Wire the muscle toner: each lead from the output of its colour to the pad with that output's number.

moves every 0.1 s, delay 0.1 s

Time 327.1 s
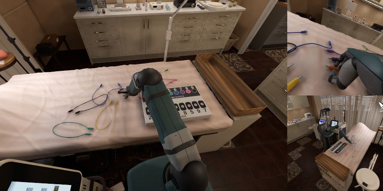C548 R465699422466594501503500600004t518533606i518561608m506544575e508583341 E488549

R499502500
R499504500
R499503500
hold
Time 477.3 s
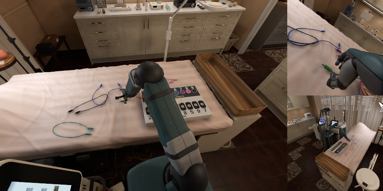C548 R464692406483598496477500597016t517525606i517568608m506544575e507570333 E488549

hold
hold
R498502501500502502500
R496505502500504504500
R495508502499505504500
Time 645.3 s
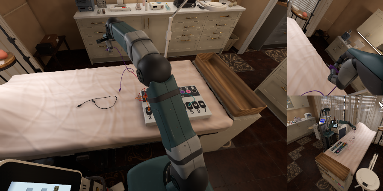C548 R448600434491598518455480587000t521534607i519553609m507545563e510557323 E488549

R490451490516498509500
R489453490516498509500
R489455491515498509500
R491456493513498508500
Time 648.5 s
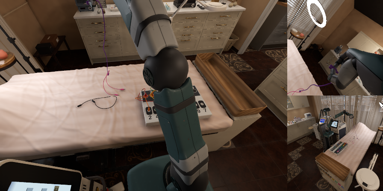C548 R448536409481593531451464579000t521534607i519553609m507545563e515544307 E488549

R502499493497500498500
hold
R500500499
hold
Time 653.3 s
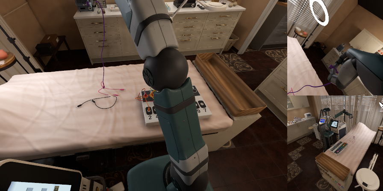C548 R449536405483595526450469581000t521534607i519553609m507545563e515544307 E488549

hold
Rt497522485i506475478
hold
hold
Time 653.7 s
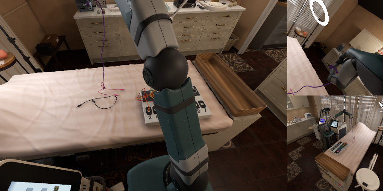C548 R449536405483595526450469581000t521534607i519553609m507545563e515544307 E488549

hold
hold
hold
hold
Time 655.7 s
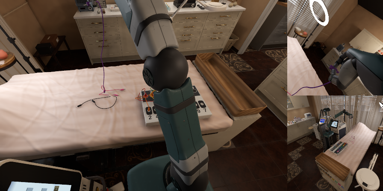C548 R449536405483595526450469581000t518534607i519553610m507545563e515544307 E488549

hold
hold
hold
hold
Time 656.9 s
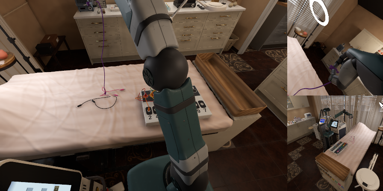C548 R449536405483595526450469581000t518534607i519553610m507545563e515544307 E488549

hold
Rt502521486i506475477
hold
hold
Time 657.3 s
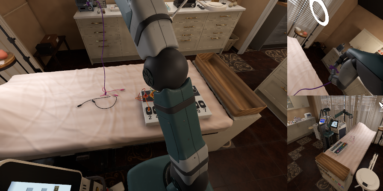C548 R449536405483595526450469581000t519534607i519553610m507545563e515544307 E488549

hold
hold
hold
hold
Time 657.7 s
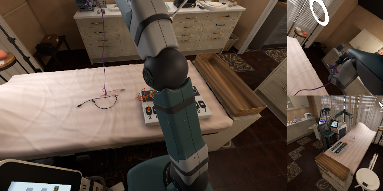C548 R449536405483595526450469581000t520534607i519553610m507545563e515544307 E488549

hold
hold
hold
hold
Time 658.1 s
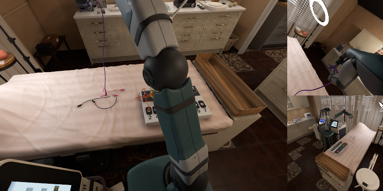C548 R449536405483595526450469581000t520534607i519553610m507545563e515544307 E488549

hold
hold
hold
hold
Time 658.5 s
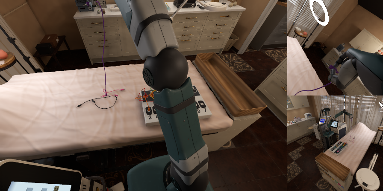C548 R449536405483595526450469581000t520534607i519553610m507545563e515544307 E488549

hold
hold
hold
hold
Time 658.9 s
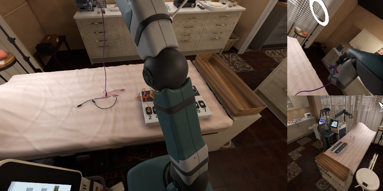C548 R449536405483595526450469581000t520534607i519553610m507545563e515544307 E488549

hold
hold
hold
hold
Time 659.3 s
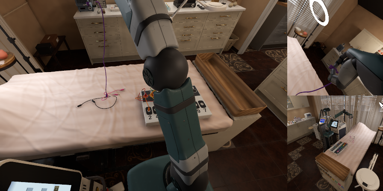C548 R449536405483595526450469581000t520534607i519553610m507545563e515544307 E488549

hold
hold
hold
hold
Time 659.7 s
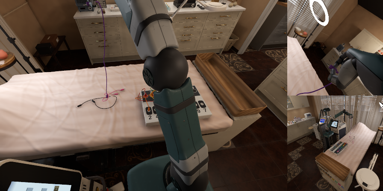C548 R449536405483595526450469581000t520534607i519553610m507545563e515544307 E488549

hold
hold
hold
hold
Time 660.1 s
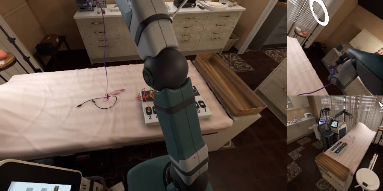C548 R449536405483595526450469581000t520534607i519553610m507545563e515544307 E488549

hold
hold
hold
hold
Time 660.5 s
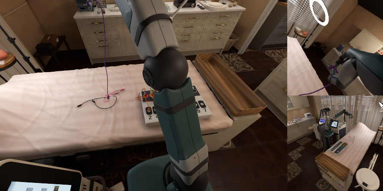C548 R449536405483595526450469581000t520534607i519553610m507545563e515544307 E488549

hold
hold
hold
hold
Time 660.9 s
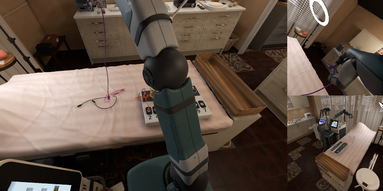C548 R449536405483595526450469581000t520534607i519553610m507545563e515544307 E488549

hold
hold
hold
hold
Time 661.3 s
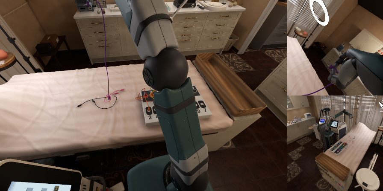C548 R449536405483595526450469581000t520534607i519553609m507545563e515544307 E488549

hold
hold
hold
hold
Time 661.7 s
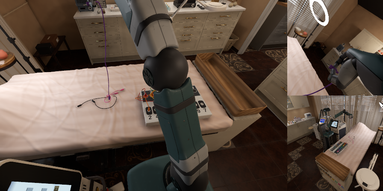C548 R449536405483595526450469581000t520534607i519553609m507545563e515544307 E488549

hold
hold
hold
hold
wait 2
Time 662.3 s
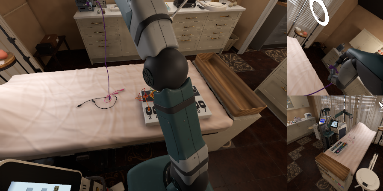C548 R449536405483595526450469581000t520534607i519553609m507545563e515544307 E488549

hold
R499497498501499500500
R497494496
R494490492501498501500
R491487490502498502500
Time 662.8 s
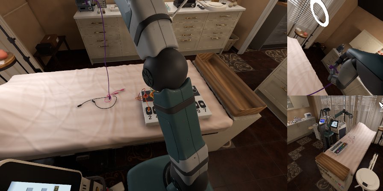C548 R448534404483595527449468580000t520534607i519553609m507545563e514544307 E488549

R489486489503497502500
R489487488503497502500
R489489488502497502500
R489491487502497502500
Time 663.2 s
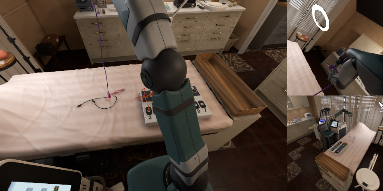C548 R443529399479593530447463576000t520534607i519553609m507545563e513544305 E488549

R488492487503497502500
R488493487503497502500
R488493488502497502500
R488493488502497502500
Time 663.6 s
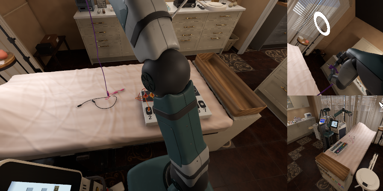C548 R438525394475591533445459572000t520534607i519553609m507545563e514542302 E488549

R489493488503497502500
R491493488502497502500
R493494491501498501500
R494496495501498501500
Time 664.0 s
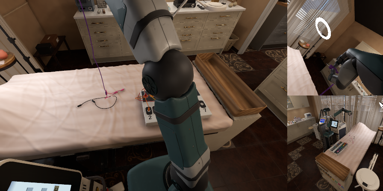C548 R434522389471589534443455569000t520534607i519553609m507545563e514541299 E488549

hold
Ri507475476
hold
R500500500
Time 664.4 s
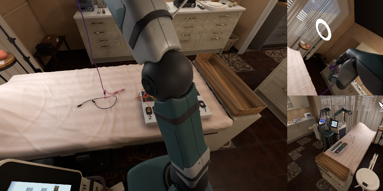C548 R433522388471589535443454568000t520534607i519553609m507545563e514540298 E488549

hold
hold
R500500500500500500500
hold
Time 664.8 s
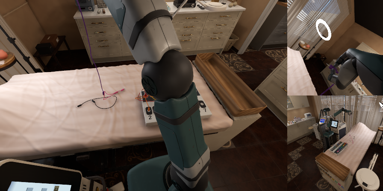C548 R433522388471589535442454568000t521534607i519553609m507545563e514540298 E488549

hold
hold
hold
hold
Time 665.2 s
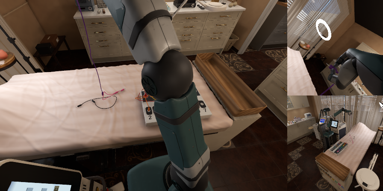C548 R432522388471589535442454568000t521534607i519553609m507545563e514540298 E488549

hold
hold
hold
hold
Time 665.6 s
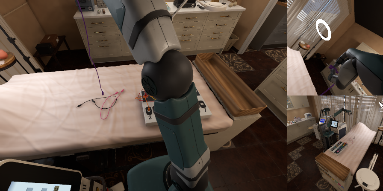C548 R432522388471589535442454568000t521534607i519553609m507545563e514540298 E488549

hold
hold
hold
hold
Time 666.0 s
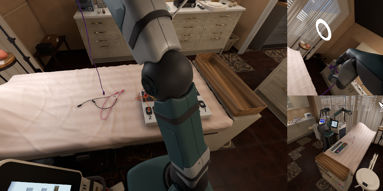C548 R432522388471589535442454568000t521534607i519553609m507545563e514540298 E488549

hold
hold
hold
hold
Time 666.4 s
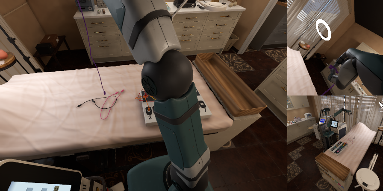C548 R432522388471589535442454568000t521534607i519553609m507545563e514540298 E488549

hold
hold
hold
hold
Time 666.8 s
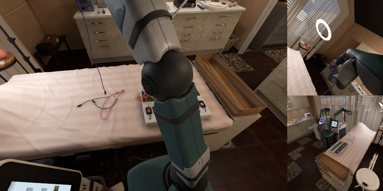C548 R432522388471589535442454568000t521534607i519553609m507545563e514540298 E488549

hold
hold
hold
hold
